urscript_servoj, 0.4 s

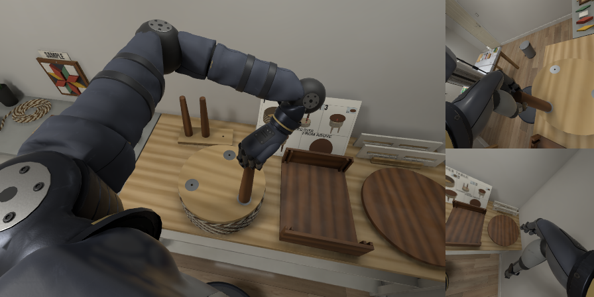R joints 108 72 -67 121 -93 97 -132, 442 -303 1451, 0 0 -100, 100 0 0, 96, tips 15 -12 123, 21 106 124, 4 106 125, -13 107 122, -28 104 102. L joints 92 32 -106 97 113 -104 -141, 418 182 1168, 0 0 -100, 90 -44 0, 11, tips 14 -29 124, 16 -65 126, 6 -44 63, -10 -43 56, -22 -41 51. Torso joints 938. Base. Head 37 52. Camera 110 45 1642, 49 37 -78, 60 -80 0
servoj([1.8876, 1.2515, -1.1759, 2.1085, -1.6167, 1.6929, -2.3073]) # right
rq_move(0) # right
set_thumb([0.015, -0.012, 0.123]) # right
set_index([0.021, 0.106, 0.124]) # right
set_middle([0.004, 0.106, 0.125]) # right
set_ring([-0.013, 0.107, 0.122]) # right
set_little([-0.028, 0.104, 0.102]) # right
servoj([1.6074, 0.5659, -1.8497, 1.7004, 1.9663, -1.8181, -2.4640]) # left
rq_move(227) # left
set_thumb([0.014, -0.029, 0.124]) # left
set_index([0.016, -0.065, 0.126]) # left
set_middle([0.006, -0.044, 0.063]) # left
set_ring([-0.010, -0.043, 0.056]) # left
set_little([-0.022, -0.041, 0.051]) # left
set_torso([0.938])
set_base([0.000, 0.000, 0.0000])
set_head([0.6479, 0.9015])

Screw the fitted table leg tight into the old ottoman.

servoj([1.8824, 1.2551, -1.1784, 2.1149, -1.6203, 1.6870, -2.3047]) # right
servoj([1.5742, 0.6489, -1.8108, 1.6631, 2.0722, -1.7090, -2.1969]) # left
rq_move(211) # left
set_thumb([0.014, -0.024, 0.124]) # left
set_index([0.015, -0.069, 0.126]) # left
set_middle([0.006, -0.045, 0.064]) # left
set_ring([-0.010, -0.042, 0.056]) # left
set_little([-0.021, -0.041, 0.052]) # left
set_torso([0.940])
set_base([0.000, 0.000, -0.0001])
set_head([0.6466, 0.9013])
